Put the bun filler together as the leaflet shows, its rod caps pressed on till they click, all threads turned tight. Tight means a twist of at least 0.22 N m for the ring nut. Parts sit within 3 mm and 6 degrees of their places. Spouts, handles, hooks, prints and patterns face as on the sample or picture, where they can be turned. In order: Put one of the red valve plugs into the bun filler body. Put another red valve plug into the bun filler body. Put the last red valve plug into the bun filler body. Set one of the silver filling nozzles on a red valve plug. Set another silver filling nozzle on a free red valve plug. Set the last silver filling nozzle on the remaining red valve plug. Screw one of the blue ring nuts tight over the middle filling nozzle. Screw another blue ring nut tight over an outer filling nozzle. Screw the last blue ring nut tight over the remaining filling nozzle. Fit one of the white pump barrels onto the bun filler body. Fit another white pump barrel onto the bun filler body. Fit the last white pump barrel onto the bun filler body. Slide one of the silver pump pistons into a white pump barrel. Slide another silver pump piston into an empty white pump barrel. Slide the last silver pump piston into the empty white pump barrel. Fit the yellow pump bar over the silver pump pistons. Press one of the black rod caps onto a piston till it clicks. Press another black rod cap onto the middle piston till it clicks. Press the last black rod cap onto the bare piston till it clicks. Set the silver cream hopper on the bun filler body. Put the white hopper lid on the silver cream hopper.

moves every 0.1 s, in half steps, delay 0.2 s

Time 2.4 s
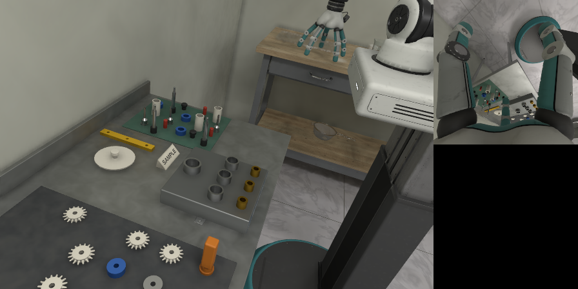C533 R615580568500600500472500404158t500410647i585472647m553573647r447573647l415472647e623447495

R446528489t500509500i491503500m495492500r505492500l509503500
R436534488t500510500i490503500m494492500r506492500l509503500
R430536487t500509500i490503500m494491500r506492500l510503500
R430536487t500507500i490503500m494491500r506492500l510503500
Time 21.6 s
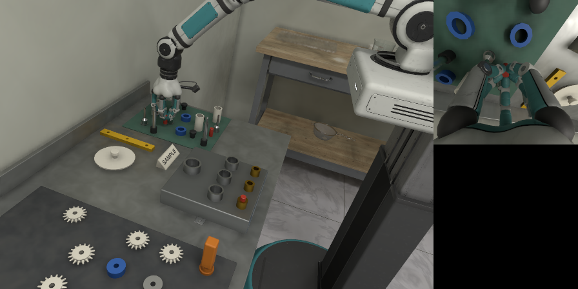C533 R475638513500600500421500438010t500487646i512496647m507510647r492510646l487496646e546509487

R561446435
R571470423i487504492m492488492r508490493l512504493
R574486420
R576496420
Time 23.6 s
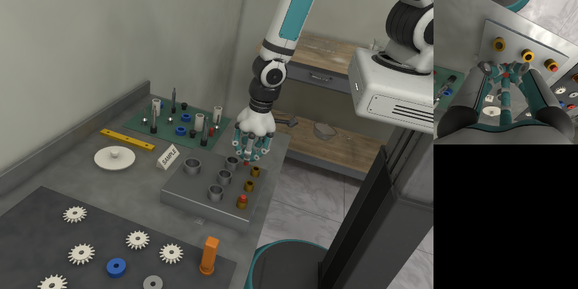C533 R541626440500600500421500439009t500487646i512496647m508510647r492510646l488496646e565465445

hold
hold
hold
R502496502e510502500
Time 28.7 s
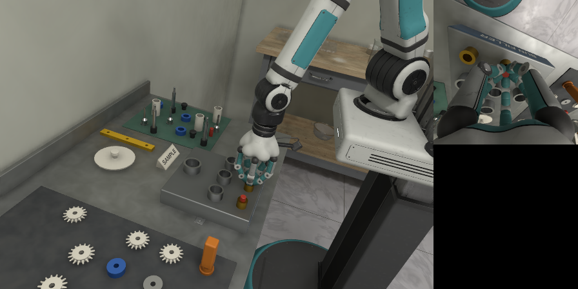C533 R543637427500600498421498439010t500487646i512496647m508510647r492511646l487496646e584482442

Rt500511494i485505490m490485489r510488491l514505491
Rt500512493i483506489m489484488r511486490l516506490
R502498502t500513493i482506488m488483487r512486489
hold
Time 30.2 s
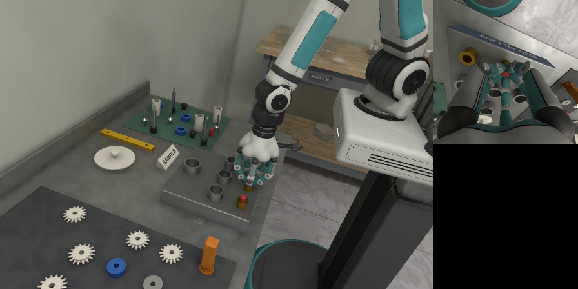C533 R543637427500600498421498439014t500485646i514495647m509512647r491512646l485495646e584482442

Rm504505500r497504501l495498501
Rt500498500i503499500l498499500
Ri501500500
R500498502
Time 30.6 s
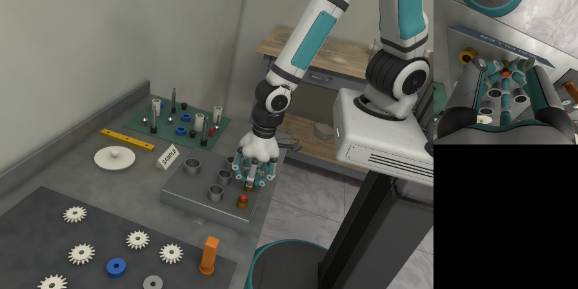C533 R543637427500600498421498439028t500478646i521493646m513518646r487518647l479493646e584482442

R499486504m499500500
R498470511i499500500r501499500l500500501
R491466541m499499500r501498499l500501500
R480476576t500505498i493502497m496494497r505494496l506502497
R473484598t500502500i499500500m499498500r501499500l502501500
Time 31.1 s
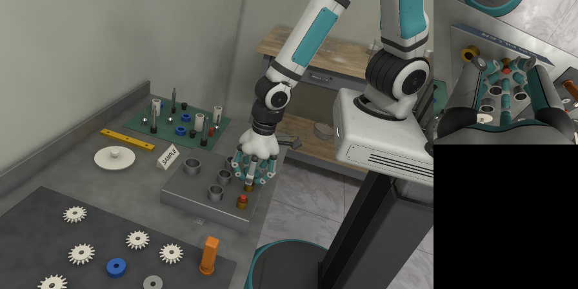C533 R542632430499600498421498439027t500478646i520493647m513518646r488517647l479493647e588480445

R468486603502498500500t500503499i495502498m497496498r503496498l505501498
R468484605t500498502i502499502m502502502r498502502l497499502
R468484605t500499501m501501501l499499501
R468484607502498502500
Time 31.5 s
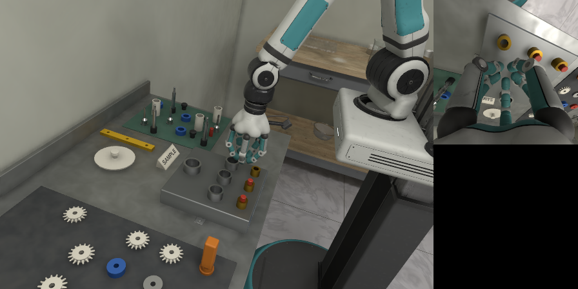C533 R535629452500600498422498438020t500481646i516495645m510514645r490514645l483495645e587479455

R470486607i501500500
R470486605502498500500
R468486605504498499500
R468484605
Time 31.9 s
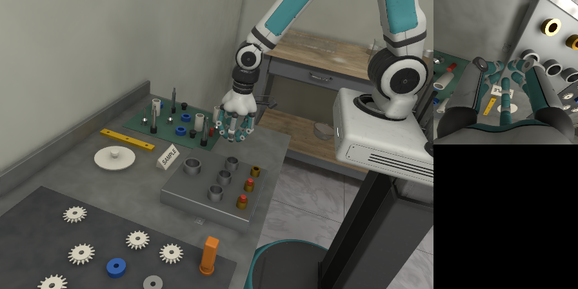C533 R529627472499600498422498437023t500480647i519494647m511516646r488516647l481494646e586480465

R470486605502498502500
R470494605
R470508603502498500500
R475536581
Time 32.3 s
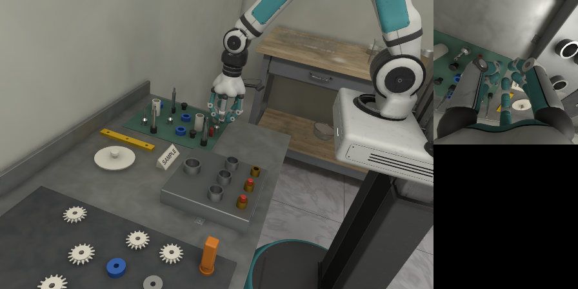C533 R521624497500600499423499436023t500480647i519494646m511516646r488516647l481494646e583484474

R485564554502498500500
R496566528
R500550508
R502526500
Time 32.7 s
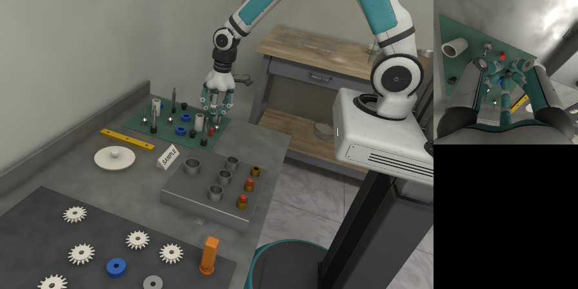C533 R517634510501600499424500435023t500480647i519494646m511516646r488516647l481494646e574493483

hold
hold
hold
hold
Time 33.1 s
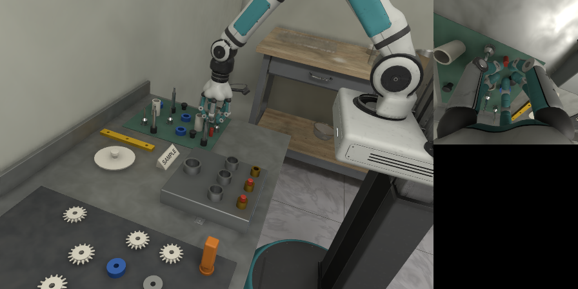C533 R517639510500600500424500435023t500480647i519494646m511516646r488516647l481494646e572495484

R500512500
R500526500
R502536500
R502536500
R502528500
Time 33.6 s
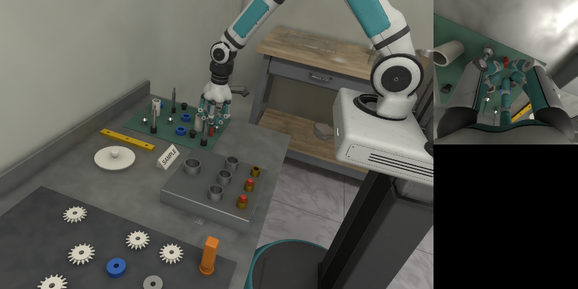C533 R516644510500600500424500435023t500480647i519494646m511516646r488516647l481494646e569498485

R502520500500500502500
R502510500
hold
hold
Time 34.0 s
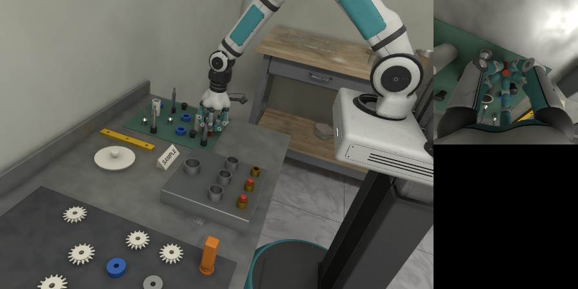C533 R516649510500600500424500435023t500480647i519494646m511516646r488516647l481494646e567501486

Rt500502500i499500500m499499500r501499500l501501500
Rt500505500i496501500m497496500r503496500l504502500
Rt500505500
Rt500506500i495502500m497496500r504496500l505501500
Rt500505500i495502500m497496500r504496500l505501500
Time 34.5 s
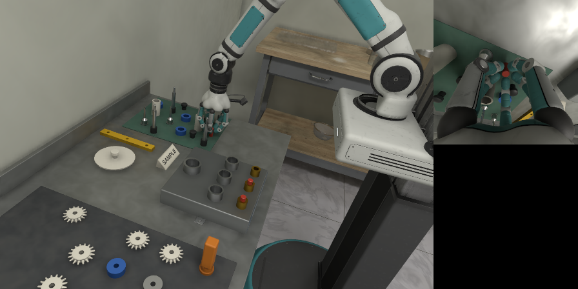C533 R516649510500600500424500435018t500483647i517494647m510514647r489514647l483495647e567501486

Ri495502500m497496500r504495500l505501500
Rt500500499i499500500m500500499r500499499l503501500
Rt500507496i493502495m495493495r505493494l507503495
Rt500512493i486505491m491488491r509488490l513505491
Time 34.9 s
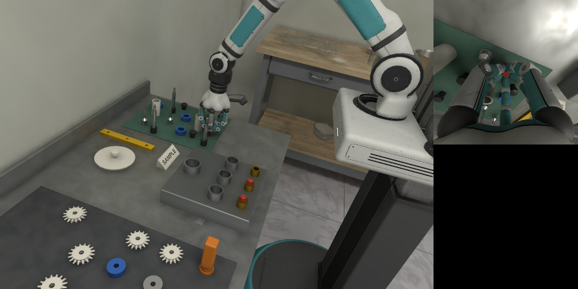C533 R516648510500600500424500435012t500486648i514496648m508511648r492511648l487495648e567500486

Rt500515492i481506488m488484488r512484488l517506488
hold
Ri483505489
hold
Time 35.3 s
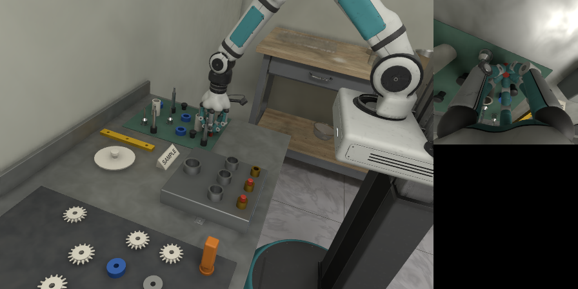C533 R516649510500600500424500435010t500488647i512496646m508511646r493511647l488496646e567501486

hold
R502478500
R503454497
R509428486
R518416469
R530426442
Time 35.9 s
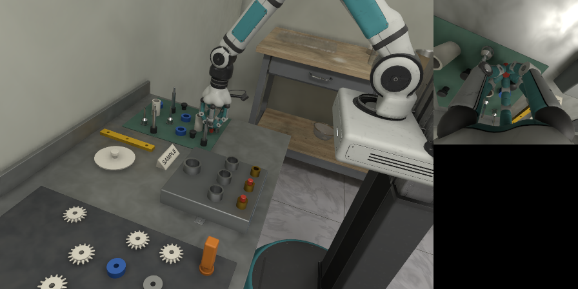C533 R517640509499600500424500435010t500488647i512496646m508511646r493511647l488496646e572495483

R541450419
R549474407
R550488403500502500500
R552496400
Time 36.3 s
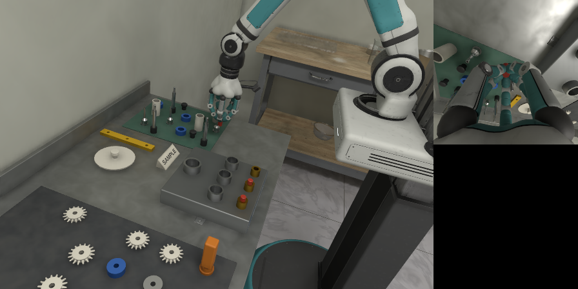C533 R525628493499600501424500435010t500488647i512496646m508511646r493511647l488496646e582484473

R552498400
R552498402498502498500
R552496402
R550496403
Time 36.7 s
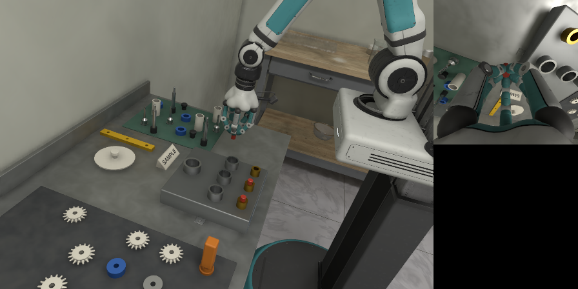C533 R537628469500600501423500436010t500488647i512496646m508511646r493511647l488496646e589479463

R551498405
R546498414
R539500428
R525510454
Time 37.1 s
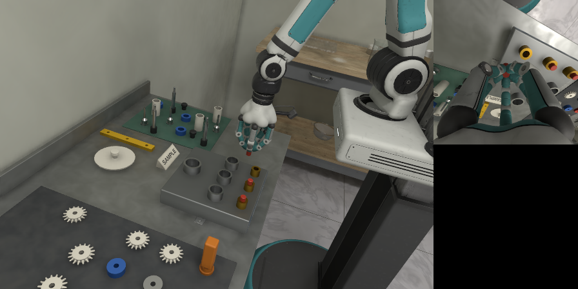C533 R546628451500600501423500436010t500488647i512496646m508511646r493511647l488496646e595476454

R512518479
R503514495
hold
hold
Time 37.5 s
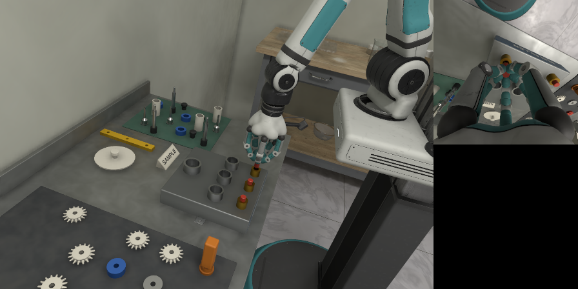C533 R549631444500600500423500436010t500488647i512496646m508511646r493511647l488496646e594477451

hold
hold
R500502502
R502506502
R502508502i483506489l517504489
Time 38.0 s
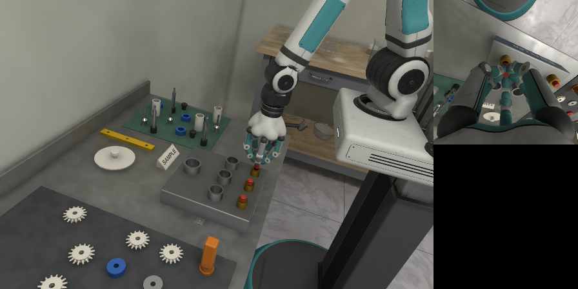C533 R549631444500600500423500436010t500488647i512496646m508511646r493511647l488496646e593477451

R502510502
R502510502
R502510502
R502510502
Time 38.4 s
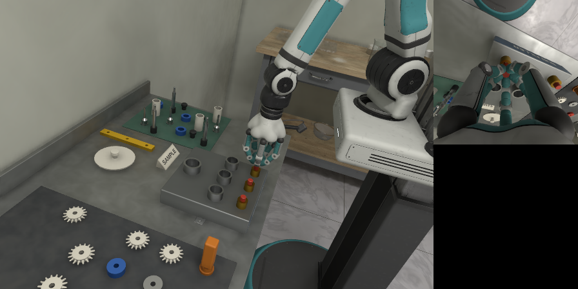C533 R549633444500600500423500436010t500488647i512496646m508511646r493511647l488496646e591478451

R502510502
R502510502
R500508502
R500508502
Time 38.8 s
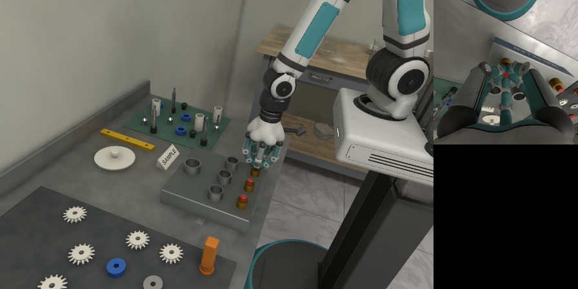C533 R549636444500600500423500436010t500488647i512496646m508511646r493511647l488496646e588479451

R502510502
hold
R502498502r511484488l517506489
hold
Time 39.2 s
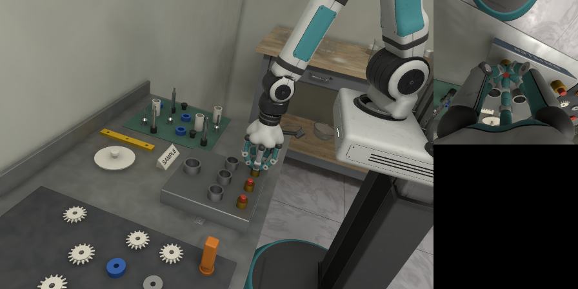C533 R549637444500600500423500436010t500488647i512496646m508511646r493511647l488496646e586480450

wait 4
Rt500512493i484505490m490486490r510486489l515505490
Rt500506497i493502496m495494496r505493496l507502496
R502500500t500499500i501500500m500500501r500500501l500500501
Rm500501500r500501500l499500500
Rm500501500r500501500
R500500502t500500499i500500499m501501499r499501499l499500499
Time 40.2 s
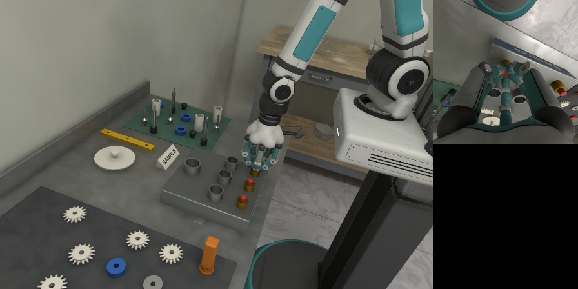C533 R549637444500600500423500436012t500486647i514496647m508511647r492511647l487495647e587480450

Rt500499499i501500499m501502499r499502499l499500499
Rt500494499i505498499m504505499r497505499l495499499
Rt500493500i506498500m503505500r497505500l495498500
Rt500496501i504499501m502503501r498503501l496499501
